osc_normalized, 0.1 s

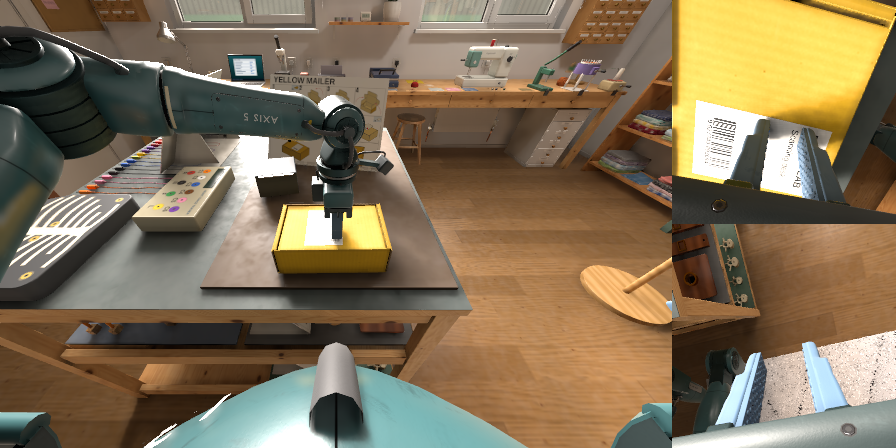R 243 -438 159, 28 -1 -96, -1 -100 0, 33. L 454 -1 94, 1 1 -100, -100 -2 -1, 26. Base. Head 0 42. Camera 112 1 410, 74 0 -67, 0 -100 0

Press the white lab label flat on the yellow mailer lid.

[0.000, 0.000, 0.000, 0.000, 0.000, 0.000, 0.40, 0.000, -0.002, 0.039, 0.000, 0.000, 0.000, 0.53, 0.000, 0.000, 0.000, 0.000, 0.000]
